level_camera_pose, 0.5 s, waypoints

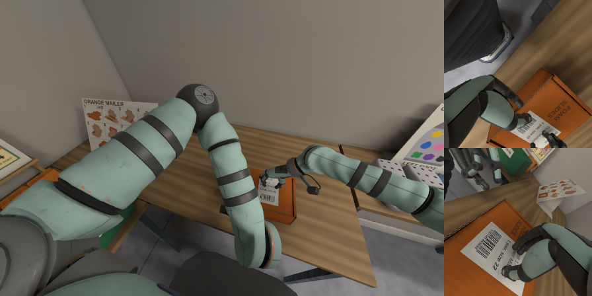R 173 507 294, 0 100 0, -95 0 32, 31, tips 13 18 105, 18 61 105, 3 61 105. L 84 477 197, 28 34 89, 10 -94 33, 7, tips 13 -25 104, 13 -53 105, 6 -36 63. Base. Camera 1426, -2 71 70, 100 3 0
R543627323500600500405500532031t500500500i500500500m500500500 L521619299528534589510406533007t500500500i500500500m500500500 B500500500

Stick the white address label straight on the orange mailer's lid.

R542629321500600500405500532031m500499500 L521619299529534589510406532007i500500499
